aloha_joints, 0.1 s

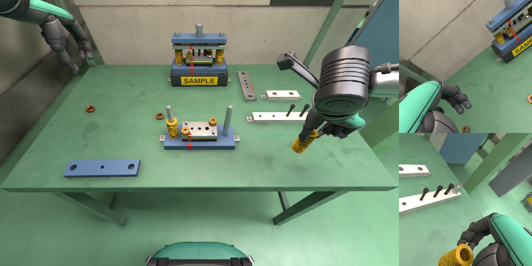R joints 125 66 -118 138 67 -105 130, 388 -271 143, 1 0 -100, 47 -88 0, 26, tips 15 24 124, 24 65 126, 6 65 125, -9 40 58, -21 40 53. L joints 92 70 -64 112 -108 82 -140, 521 287 260, 0 0 -100, -100 0 0, 45, tips 15 -16 124, 24 -77 125, 6 -77 126, -10 -40 66, -21 -40 59. Torso joints 240. Base. Head 0 44. Camera 137 0 465, 62 0 -78, 0 -100 0
[1.606, 1.228, -1.114, 1.956, -1.878, 1.434, -2.447, 0.47, 0.015, -0.016, 0.124, 0.024, -0.077, 0.125, 0.006, -0.077, 0.126, -0.010, -0.040, 0.066, -0.021, -0.040, 0.059, 2.176, 1.149, -2.059, 2.407, 1.170, -1.826, 2.268, 0.27, 0.015, 0.024, 0.124, 0.024, 0.065, 0.126, 0.006, 0.065, 0.125, -0.009, 0.040, 0.058, -0.021, 0.040, 0.053, 0.240, 0.000, 0.000, 0.000, 0.001, 0.771]

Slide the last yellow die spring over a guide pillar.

[1.607, 1.230, -1.113, 1.958, -1.876, 1.435, -2.447, 0.47, 0.015, -0.016, 0.124, 0.024, -0.077, 0.125, 0.006, -0.077, 0.126, -0.010, -0.040, 0.066, -0.021, -0.040, 0.059, 2.226, 1.033, -1.989, 2.370, 1.215, -1.722, 2.065, 0.12, 0.016, 0.039, 0.121, 0.022, 0.056, 0.123, 0.006, 0.061, 0.124, -0.009, 0.041, 0.057, -0.021, 0.041, 0.052, 0.240, 0.000, 0.000, 0.000, 0.001, 0.771]
